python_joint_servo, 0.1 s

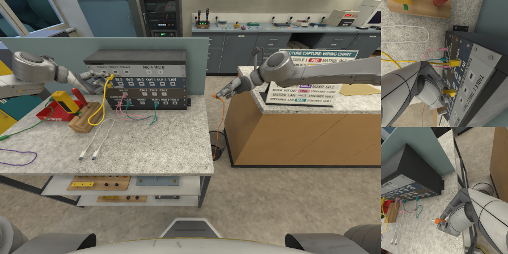R joints 94 72 -108 98 -29 32 -139, 618 -122 1082, -31 85 -43, 81 0 -59, 2, tips 16 35 135, 18 58 135, 7 48 68, -11 47 60. L joints 75 88 -92 83 -20 43 -78, 712 392 1112, 62 -78 -2, 1 -1 100, 0, tips 16 -37 134, 18 -59 135, 7 -48 67, -11 -47 60. Torso joints 714. Base. Head 0 48. Camera 136 2 1410, 67 0 -75, 0 -100 0
right.servo_j([1.640, 1.261, -1.878, 1.715, -0.507, 0.558, -2.425])
right.gripper.move(0.002)
right.move_thumb(0.016, 0.035, 0.135)
right.move_index(0.018, 0.058, 0.135)
right.move_middle(0.007, 0.048, 0.068)
right.move_ring(-0.011, 0.047, 0.060)
left.servo_j([1.306, 1.541, -1.610, 1.446, -0.343, 0.745, -1.367])
left.gripper.move(0.000)
left.move_thumb(0.016, -0.037, 0.134)
left.move_index(0.018, -0.059, 0.135)
left.move_middle(0.007, -0.048, 0.067)
left.move_ring(-0.011, -0.047, 0.060)
torso.move(0.714)
base.move(0.000, 0.000, 0.000)
head.move(0.001, 0.836)

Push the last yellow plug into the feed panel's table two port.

right.servo_j([1.641, 1.264, -1.878, 1.719, -0.508, 0.558, -2.425])
right.gripper.move(0.000)
right.move_thumb(0.022, 0.051, 0.130)
right.move_index(0.021, 0.042, 0.129)
left.servo_j([1.297, 1.517, -1.600, 1.411, -0.327, 0.750, -1.383])
left.move_thumb(0.020, -0.067, 0.121)
left.move_index(0.023, -0.029, 0.119)
head.move(0.001, 0.833)
